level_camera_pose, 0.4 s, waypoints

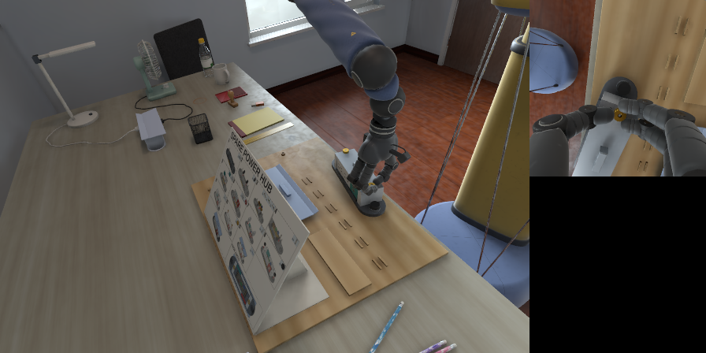R 223 628 641, -4 100 -3, -86 -6 -51, 7, tips 0 -17 158, 15 10 160, -15 16 160. Camera 707, -9 65 76, 99 13 0
R556657410496600497414494449007t500500500i500500500m500500500

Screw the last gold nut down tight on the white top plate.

R555657411495600496414494449016t500496499i500506500m500504499
